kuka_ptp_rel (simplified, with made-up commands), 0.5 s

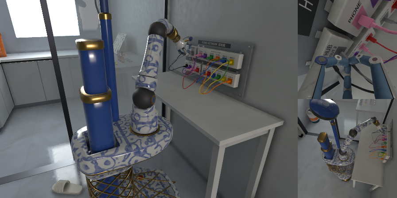R joints -39 24 13 73 -46 58 -116, 570 367 222, 72 1 -70, -70 -2 -72, 1, tips 0 -5 129, 9 7 133, -9 6 133. Torso joints 341. Base. Camera -255 -765 443, 37 84 -39, 91 -41 -1

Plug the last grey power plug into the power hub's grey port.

PTP_REL {A1 1.04, A2 1.24, A3 0.05, A4 -1.55, A5 0.57, A6 -0.35, A7 -1.46}
GRIP(0.0)
SET_base({forward -0.3, left 0.0, turn_left 0.04})
